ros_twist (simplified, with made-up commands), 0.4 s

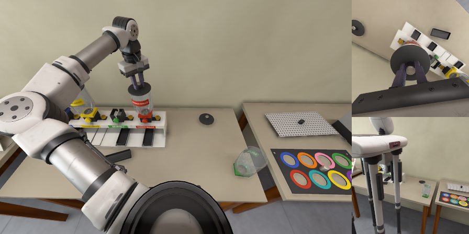R 759 174 368, 1 1 -100, -71 71 1, 23. Base. Head 1 49. Camera 249 1 730, 66 1 -75, 1 -100 0

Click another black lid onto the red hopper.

twist: {linear: {x: 0.000, y: 0.000, z: 0.000}, angular: {x: 0.00, y: 0.00, z: 0.00}}
gripper: {position: 0.035}
cmd_vel: {linear: {x: 0.000, y: 0.000}, angular: {z: 0.000}}
head: {pan: 0.00, tilt: 0.00}
